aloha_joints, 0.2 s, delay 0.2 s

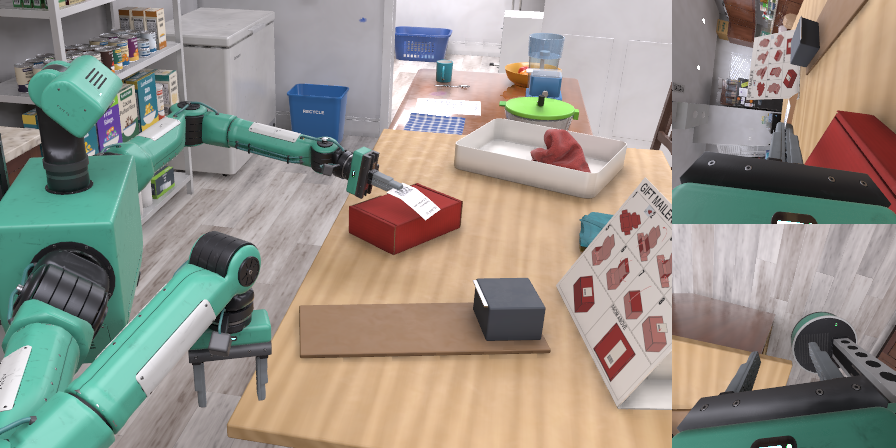R joints 147 91 -117 135 -68 111 -46, 327 -405 164, 0 0 -100, -100 -8 0, 72. L joints 97 71 -103 98 -15 14 14, 714 336 159, 74 -64 -18, -14 11 -98, 0. Torso joints 526. Base. Camera 355 -1291 838, 12 90 -42, 99 -13 1
[1.687, 1.232, -1.791, 1.715, -0.258, 0.243, 0.251, 0.00, 2.572, 1.582, -2.049, 2.357, -1.188, 1.941, -0.805, 0.65, 0.526, 0.000, 0.000, 0.000]

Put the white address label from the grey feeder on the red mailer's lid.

[1.561, 1.280, -1.635, 1.440, -0.171, 0.723, 0.093, 0.00, 2.572, 1.581, -2.049, 2.357, -1.189, 1.941, -0.805, 0.65, 0.526, 0.000, 0.000, 0.000]
